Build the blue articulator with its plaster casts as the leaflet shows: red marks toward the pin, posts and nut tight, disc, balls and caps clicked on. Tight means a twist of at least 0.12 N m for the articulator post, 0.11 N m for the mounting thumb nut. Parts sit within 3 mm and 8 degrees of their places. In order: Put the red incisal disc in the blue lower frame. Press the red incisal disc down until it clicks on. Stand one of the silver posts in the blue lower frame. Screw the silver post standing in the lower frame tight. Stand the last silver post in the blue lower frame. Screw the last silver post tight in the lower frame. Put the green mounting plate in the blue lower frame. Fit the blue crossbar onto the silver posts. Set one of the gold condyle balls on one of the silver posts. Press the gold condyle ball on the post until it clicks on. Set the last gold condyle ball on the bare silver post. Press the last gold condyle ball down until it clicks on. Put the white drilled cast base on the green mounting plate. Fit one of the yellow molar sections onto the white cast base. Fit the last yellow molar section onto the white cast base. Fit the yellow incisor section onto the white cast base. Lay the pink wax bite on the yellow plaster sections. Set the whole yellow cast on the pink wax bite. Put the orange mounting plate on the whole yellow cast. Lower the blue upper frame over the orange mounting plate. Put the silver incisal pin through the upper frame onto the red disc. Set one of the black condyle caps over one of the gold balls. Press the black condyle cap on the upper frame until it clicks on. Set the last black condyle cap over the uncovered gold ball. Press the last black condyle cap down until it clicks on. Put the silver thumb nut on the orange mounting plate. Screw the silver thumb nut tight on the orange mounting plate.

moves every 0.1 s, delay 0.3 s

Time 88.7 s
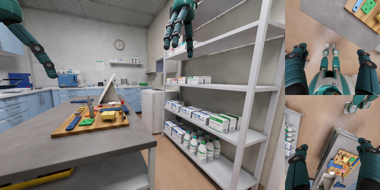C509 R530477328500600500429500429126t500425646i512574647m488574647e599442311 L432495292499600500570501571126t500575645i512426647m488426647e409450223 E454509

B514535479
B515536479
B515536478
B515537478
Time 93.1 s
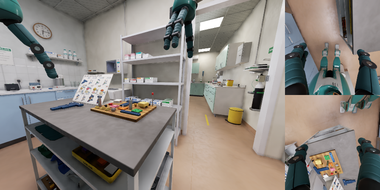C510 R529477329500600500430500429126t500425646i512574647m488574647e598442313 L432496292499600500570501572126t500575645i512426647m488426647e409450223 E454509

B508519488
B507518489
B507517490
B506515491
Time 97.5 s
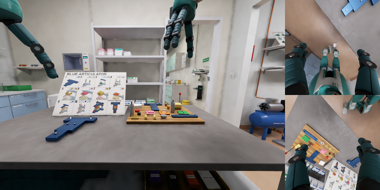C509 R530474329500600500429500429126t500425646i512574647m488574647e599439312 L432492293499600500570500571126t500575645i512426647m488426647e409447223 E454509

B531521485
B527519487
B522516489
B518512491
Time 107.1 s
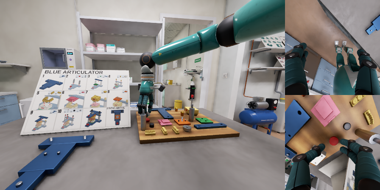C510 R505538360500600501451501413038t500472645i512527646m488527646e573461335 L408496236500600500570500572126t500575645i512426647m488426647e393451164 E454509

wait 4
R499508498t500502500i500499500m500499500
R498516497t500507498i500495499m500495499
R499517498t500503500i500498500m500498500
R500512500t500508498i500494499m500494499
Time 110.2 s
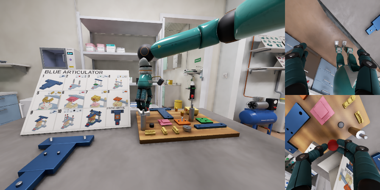C510 R502529356500600501452501412022t500479645i512519646m488519646e573458334 L408495236500600500570500572126t500575645i512426647m488426647e393451164 E454509

R475502471499472500500
R472505467499472500500
R469507466500472500500e470502504
R468508465500472500500e467502503
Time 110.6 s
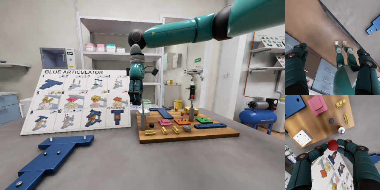C510 R493522347500600501481501402022t500479645i512519646m488519646e567456335 L408496236500600500570500572126t500575645i512426647m488426647e393451164 E454509

R469508465499472500500e466505502
R469508465499472501500e465506500
R469508465500473501500
R469508464500473501500
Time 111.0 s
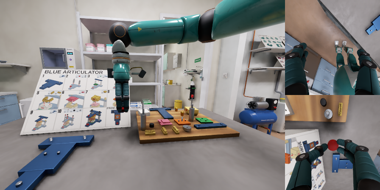C510 R480525332501600501524501403022t500479645i512519646m488519646e554458337 L408495236500600500570500572126t500575645i512426647m488426647e393451164 E454509

R468509464500472501500
R468508465500472501500
R469508466500473501500
R469508465500473501500
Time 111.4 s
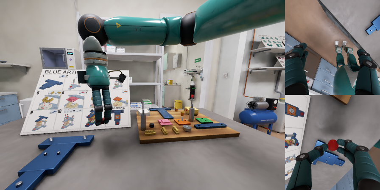C510 R466529316500600500562500422022t500479645i512519646m488519646e537461336 L408495236500600500570500572126t500575645i512426647m488426647e393451164 E454509

R469509465501472501500
R471509468501473501500e465505482
R479510477500481501500e475504486
R488511487500490501500
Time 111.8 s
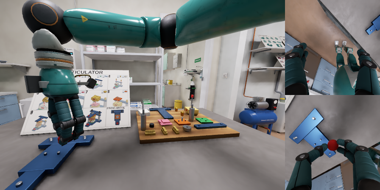C510 R452532300499600500589501455022t500479645i512519646m488519646e519465331 L408495236499600500570500572126t500575645i512426647m488426647e393451164 E454509

R495512494500496501500
R498509498
R500506499
R500504500
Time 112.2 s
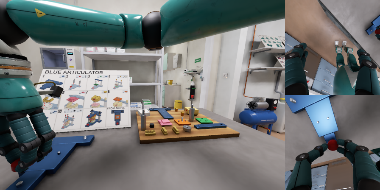C510 R442537289499600501599501483022t500479645i512519646m488519646e508468325 L408496236500600500570500572126t500575645i512426647m488426647e393451164 E454509

hold
hold
hold
hold
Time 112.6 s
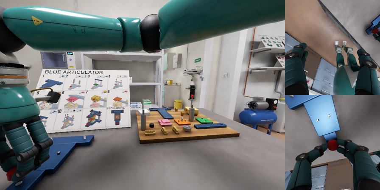C510 R442540289498600501599502484022t500479645i512519646m488519646e507469325 L408496236500600500570500572126t500575645i512426647m488426647e393451164 E454509

hold
R500501500
R500503499
R499505498501500500500
R499505498
R499505498501500501500
R499505498
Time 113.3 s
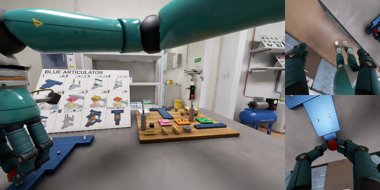C510 R442541289498600501599502484022t500479645i512519646m488519646e507470325 L408496236500600500570500572126t500575645i512426647m488426647e393451164 E454509

R499504498
R499504499
R499504500
R500504500
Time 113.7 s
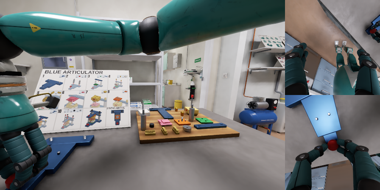C510 R441543288497600502599503484022t500479645i512519646m488519646e506471324 L408496236500600500570500572126t500575645i512426647m488426647e393451164 E454509

R500504500
R500503500
hold
hold
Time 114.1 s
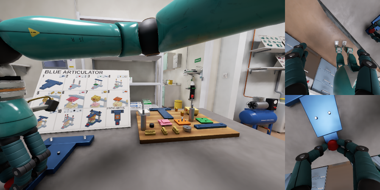C510 R441545288497600502599503484022t500479645i512519646m488519646e506472324 L408496236500600500570500572126t500575645i512426647m488426647e393451164 E454509

Rt500503499i500498499m500499500
Rt500501500i500500501m500499500
Rt500498500i500502500m500502500
R500499500t500497500i500503500m500503500
R500497500t500497500i500503500m500503500
R501495500i500503500
R505493499t500498500i500503500m500502500
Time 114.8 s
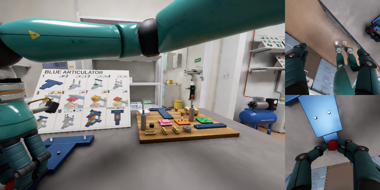C510 R441545288497600502599503484025t500478645i512520646m488520646e506472324 L408496236500600500570500572126t500575645i512426647m488426647e393451164 E454509

R510492499500500499500m500502500
R513495498499500498500m500502500
R514499498
R510502499499500499500
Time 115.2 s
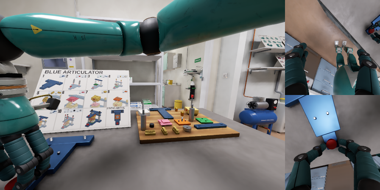C510 R442543287497600502599503484031t500475645i512524646m488523646e506471325 L408496236500600500570500572126t500575645i512426647m488426647e393451164 E454509

R505504500
R501505500
R500506500
R501508500t500499501m500501501
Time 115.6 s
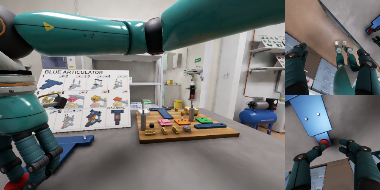C510 R447543287499600501599501484033t500474645i512525646m488524646e509470326 L408496236500600500570500572126t500575645i512426647m488426647e393451164 E454509

R501509500
R502510500t500497501
R502510500t500497502
Rt500496502
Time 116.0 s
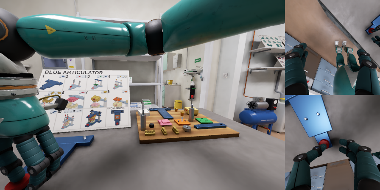C510 R447543287498600501599502484032t500476644i512525646m488525647e510471327 L408496236500600500570500572126t500575645i512426647m488426647e393451164 E454509

Rt500496503
Rt500495503
hold
R502510499t500494503 E502501
E519504
Rt500493503 E546511
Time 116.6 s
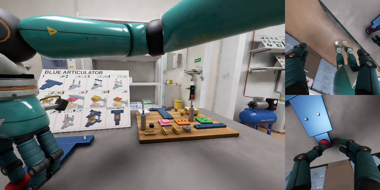C509 R448544287497600501599503485032t500476645i512525646m488526647e511471327 L409496236500600500569500572126t500575645i512426647m488426647e395451164 E454509

E571517
Rt500492503 E579519
E564515
Rt500492503
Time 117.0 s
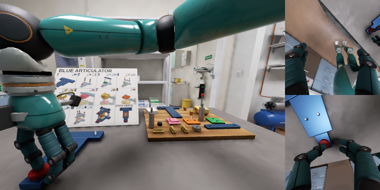C511 R451543291497600502597504477032t500476645i512525646m488526647e517471326 L409495242500600500575500567126t500575645i512426647m488426647e388450172 E461511

R501511499498499497500t500491503
hold
hold
Rt500490503
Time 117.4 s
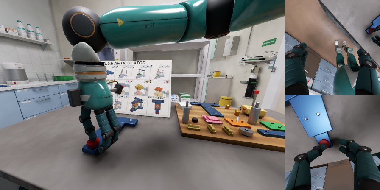C513 R473539301497600503587504450032t500476645i512525646m488526647e546467317 L418491267500600500590500543126t500575645i512426647m488426647e379446205 E475514

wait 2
R503502500t500499501i500499500m500498499
R507493502498499497500t500504499i500497499m500495498
R519484509499495498500t500508497i500496499m500494498
R533478513499489499500t500508497i500496499m500495499
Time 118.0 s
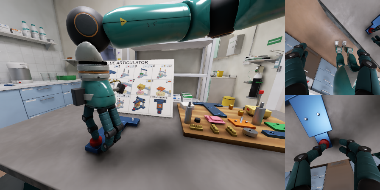C514 R475539302498600502586503449033t500475645i512525646m488525647e548467316 L419491269500600500591500541126t500575645i512426647m488426647e379446208 E476514

R543481517499487500500t500505499i500497500
R547484520499486500500t500496502i500502501m500503501
R548486520499486499500
R547486520500486499500i500502501m500503501e548487490
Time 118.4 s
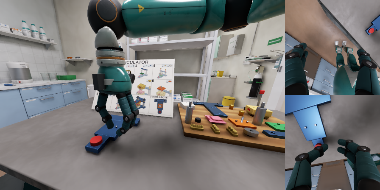C514 R486531306500600501591501459022t500481643i512521645m488520645e557462316 L419491269500600500591500541126t500575645i512426647m488426647e379446207 E476514

R547485520500486500500e547487487
R548485520500485500500e545489484
R549487520500485499500
R548485521500486499500
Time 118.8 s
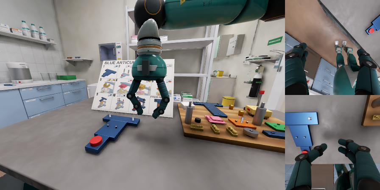C514 R507525315500600501598501479028t500477645i512523646m488522646e579458314 L419491269500600500591500541126t500575645i512426647m488426647e379446207 E476514

R547485520500486499500
R545486519500486499500
R536494515500489499500
R524502511501493499500
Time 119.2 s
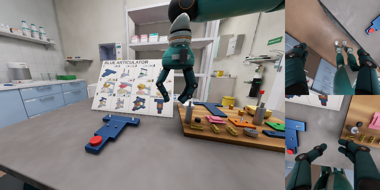C514 R529518324500600500600500501029t500477645i512523647m488523646e599453306 L419491269500600500591500541126t500575645i512426647m488426647e379446207 E476514

R511507506
R503509502500499500500
R501507500
R500504500
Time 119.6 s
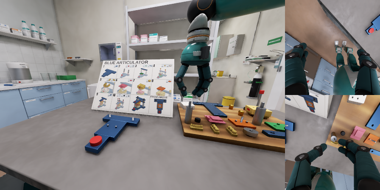C514 R543516330501600501599499515029t500477645i512523647m488523646e610452298 L419491269500600500591500541126t500575645i512426647m488426647e379446207 E476514

hold
hold
hold
hold
